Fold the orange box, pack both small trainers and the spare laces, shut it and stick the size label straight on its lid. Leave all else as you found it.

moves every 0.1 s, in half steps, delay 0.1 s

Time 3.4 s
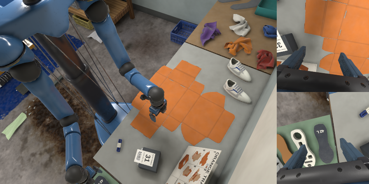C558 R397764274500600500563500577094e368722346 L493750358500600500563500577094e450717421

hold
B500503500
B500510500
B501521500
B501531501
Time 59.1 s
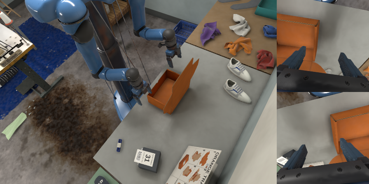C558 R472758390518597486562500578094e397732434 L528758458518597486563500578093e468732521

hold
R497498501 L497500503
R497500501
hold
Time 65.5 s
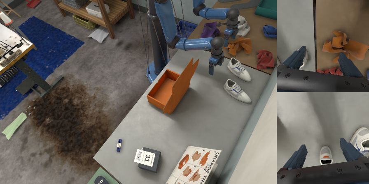C558 R599774442511599487570502571094e531745492 L634773499512599488572500570093e589744571

R557502429501508503500 L517500399501512503500
R557502429501508503500 L515500399501510503500
R555500429501508503500 L515500399501510503500
R555500429502508501500 L514500401501512503500
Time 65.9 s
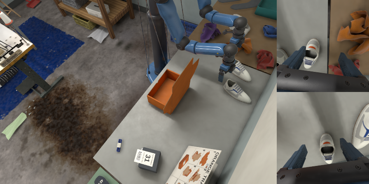C558 R611775426507599488575502566094e546737480 L637774477508599489577501563093e597736552

R555500429502510501500 L515502403501512503500
R554500431503510499500 L517506404502510501500
R550500436503508497500 L518508408501510498500
R531500458 L511504442
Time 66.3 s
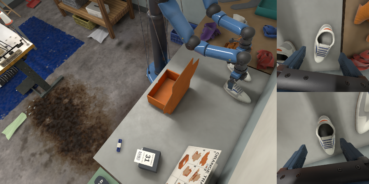C558 R622775412506599490579501561094e555728470 L640775458507599491582500558093e602725538

hold
L497498501
hold
hold
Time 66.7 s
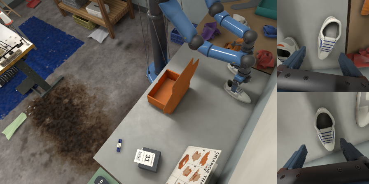C558 R624775408507599490580500561094e559722466 L641775453507599490583500556093e603718532

hold
R501502496 L503502497
R503502497
hold
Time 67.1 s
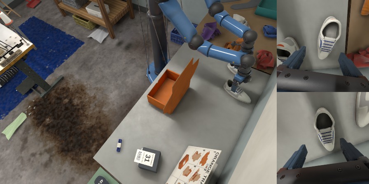C558 R624776408507599490580500561094e559722465 L641775453507599490583500556093e604718532

hold
R499498502
hold
R504518506500498500500 L503518503
